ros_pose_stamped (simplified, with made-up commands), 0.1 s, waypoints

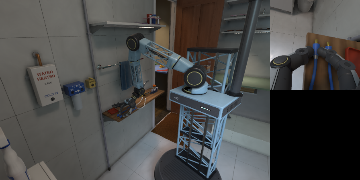R 349 -518 790, 71 -7 -70, 22 -93 31, 6, tips 0 -14 176, 30 125 157, 0 15 178, -30 125 157. Base. Camera 914 478 1467, -55 -75 -36, -80 60 -4
pose: {position: {x: 0.3485, y: -0.5184, z: 0.7899}, orientation: {x: 0.909, y: 0.162, z: 0.370, w: 0.105}}
gripper: {position: 0.0057}
thumb: {thumb_x: 0.0000, thumb_y: -0.0144, thumb_z: 0.1756}
index: {index_x: 0.0303, index_y: 0.1246, index_z: 0.1566}
middle: {middle_x: 0.0000, middle_y: 0.0146, middle_z: 0.1784}
ring: {ring_x: -0.0303, ring_y: 0.1246, ring_z: 0.1566}
base: {forward: 0.0000, left: 0.0000, turn_left: 0.000}

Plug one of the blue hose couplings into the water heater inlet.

pose: {position: {x: 0.3429, y: -0.5088, z: 0.7886}, orientation: {x: 0.911, y: 0.167, z: 0.369, w: 0.080}}
gripper: {position: 0.0038}
thumb: {thumb_x: 0.0000, thumb_y: -0.0152, thumb_z: 0.1764}
index: {index_x: 0.0303, index_y: 0.1241, index_z: 0.1572}
middle: {middle_x: 0.0000, middle_y: 0.0115, middle_z: 0.1783}
ring: {ring_x: -0.0303, ring_y: 0.1241, ring_z: 0.1572}
base: {forward: 0.0001, left: 0.0000, turn_left: 0.001}
